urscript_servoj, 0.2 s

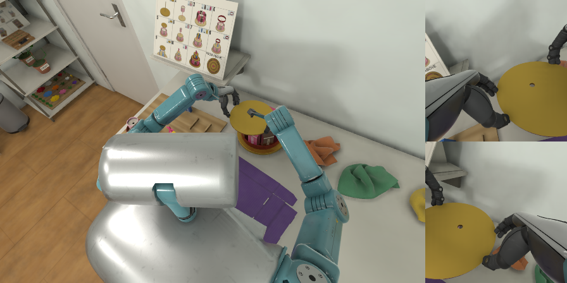R joints 59 4 -50 96 20 -94 68, 538 34 240, 1 30 -96, 99 -10 -2, 56, tips 13 12 124, 20 84 125, 4 83 125. L joints 46 38 -29 110 43 -86 49, 539 206 240, 0 -30 -95, -100 -9 2, 55, tips 13 -12 124, 20 -81 125, 4 -83 125. Torso joints 339. Base. Camera -5 -166 990, 41 39 -83, 55 -83 -12
servoj([1.0218, 0.0736, -0.8701, 1.6718, 0.3570, -1.6382, 1.1790]) # right
rq_move(105) # right
set_thumb([0.013, 0.012, 0.124]) # right
set_index([0.020, 0.084, 0.125]) # right
set_middle([0.004, 0.083, 0.125]) # right
servoj([0.8105, 0.6649, -0.5002, 1.9256, 0.7579, -1.4982, 0.8605]) # left
rq_move(108) # left
set_thumb([0.013, -0.012, 0.124]) # left
set_index([0.020, -0.081, 0.125]) # left
set_middle([0.004, -0.083, 0.125]) # left
set_torso([0.339])
set_base([0.000, 0.000, 0.0000])

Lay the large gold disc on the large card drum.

servoj([1.1038, 0.0608, -0.8713, 1.4684, 0.4150, -1.4998, 1.1226]) # right
rq_move(107) # right
set_thumb([0.015, 0.012, 0.124]) # right
set_index([0.021, 0.082, 0.125]) # right
set_middle([0.004, 0.082, 0.125]) # right
servoj([0.9059, 0.5829, -0.5367, 1.7138, 0.7488, -1.4291, 0.7675]) # left
rq_move(107) # left
set_thumb([0.015, -0.012, 0.124]) # left
set_index([0.021, -0.081, 0.125]) # left
